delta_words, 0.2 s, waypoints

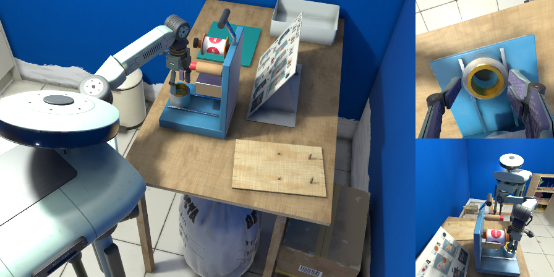R -87 1060 1303, 0 100 0, 49 0 87, 71. Base. Camera 1196, 2 72 69, 100 -2 0

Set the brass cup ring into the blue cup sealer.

R left 24 up 15 away 6 tipaway 0 B500500500
